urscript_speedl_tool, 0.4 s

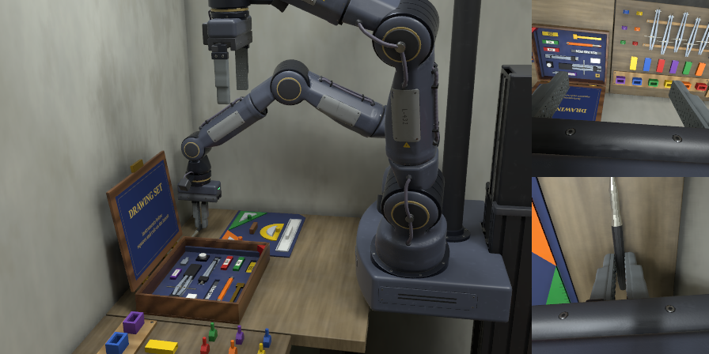R -197 671 1558, -1 100 1, -97 -1 24, 10. L -61 199 1037, 0 100 0, -22 0 -98, 110. Base. Camera 695, -1 33 94, 100 3 0

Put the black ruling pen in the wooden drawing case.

speedl(in_tool([0.024, -0.045, -0.122, 0.00, 0.00, 0.00]), a=5) # right
rq_move(240) # right
speedl(in_tool([0.000, -0.001, 0.000, 0.00, 0.00, 0.00]), a=5) # left
rq_move(0) # left
set_base([0.000, 0.000, 0.000])
